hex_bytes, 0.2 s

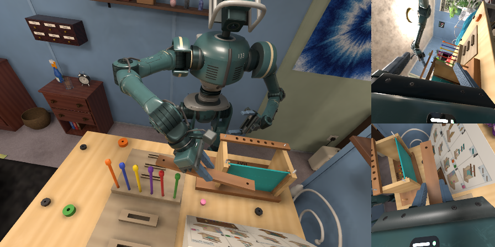R 105 430 257, 62 76 -20, -26 -4 -97, 31. L 296 534 586, -88 -26 -39, -24 96 -10, 110. Base. Camera 719, 6 69 72, 100 -9 0

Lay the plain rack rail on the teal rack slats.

96F6F598F88B7E3780FFC800800800800800800000800800800
